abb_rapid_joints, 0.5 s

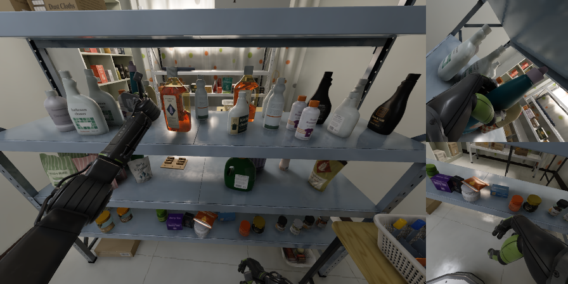R joints 5 40 -57 87 -6 -27 99, 349 -172 593, -1 46 -89, 96 -25 -14, 30, tips 15 24 125, 24 70 125, 7 70 125, -10 40 66, -21 39 59. L joints 81 8 -39 48 -27 -61 148, 809 238 1304, 100 -8 0, -8 -100 -1, 42, tips 13 -18 124, 20 -74 125, 4 -75 125, -13 -76 121, -27 -87 110. Torso joints 442. Base. Head -7 30. Camera 115 -11 1436, 86 -10 -50, -12 -99 0
T_ROB_R: MoveAbsJ [4.6,40.1,-57.3,86.6,-6.4,-26.8,99.0], vmax, fine, tool0;
T_ROB_R: g_MoveTo 30.3;
T_ROB_R: Set_thumb [15.5,24.3,124.9];
T_ROB_R: Set_index [24.1,69.7,125.4];
T_ROB_R: Set_middle [6.6,69.6,125.1];
T_ROB_R: Set_ring [-9.9,39.9,66.0];
T_ROB_R: Set_little [-21.1,39.3,59.5];
T_ROB_L: MoveAbsJ [81.4,7.8,-38.9,48.2,-27.5,-61.2,147.7], vmax, fine, tool0;
T_ROB_L: g_MoveTo 41.7;
T_ROB_L: Set_thumb [13.2,-18.0,124.1];
T_ROB_L: Set_index [20.3,-74.1,125.3];
T_ROB_L: Set_middle [3.8,-75.4,125.0];
T_ROB_L: Set_ring [-13.2,-76.1,121.4];
T_ROB_L: Set_little [-27.2,-87.5,109.7];
Set_torso [441.9];
Set_base [0.0,0.0,0.0];
Set_head [-6.9,29.8];

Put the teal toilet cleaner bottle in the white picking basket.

T_ROB_R: MoveAbsJ [4.6,40.1,-57.3,86.6,-6.5,-26.8,99.0], vmax, fine, tool0;
T_ROB_R: g_MoveTo 30.4;
T_ROB_R: Set_thumb [15.5,24.4,124.9];
T_ROB_R: Set_ring [-10.0,39.9,65.6];
T_ROB_R: Set_little [-20.8,39.4,59.5];
T_ROB_L: MoveAbsJ [81.6,7.7,-38.8,48.2,-27.7,-61.2,147.8], vmax, fine, tool0;
T_ROB_L: g_MoveTo 26.8;
T_ROB_L: Set_thumb [18.1,-49.2,115.4];
T_ROB_L: Set_index [20.1,-54.4,120.3];
T_ROB_L: Set_middle [4.3,-66.5,122.9];
T_ROB_L: Set_ring [-12.7,-71.6,120.7];
T_ROB_L: Set_little [-27.2,-88.5,109.7];
